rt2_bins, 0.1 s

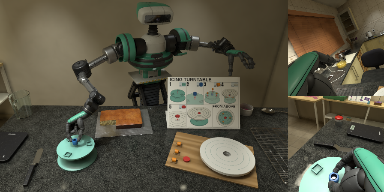R 477 -625 111, 51 -20 -84, -36 -93 0, 9, tips 14 30 124, 15 63 125, 7 45 63, -10 43 56, -22 41 51. L 599 199 368, 62 -24 -74, -78 -8 -63, 96, tips 15 12 123, 21 -106 124, 4 -106 125, -13 -107 122, -28 -104 102. Base. Camera 1363 -652 787, -81 35 -48, 40 92 0

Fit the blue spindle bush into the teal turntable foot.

0 128 128 125 128 128 128 255 128 128 128 128 128 128 128 128 128 128 128 128 128 128 128 128 128 128 128 128 128 0 128 128 128 128 128 128 128 128 128 128 128 128 128 128 128 128 128 128
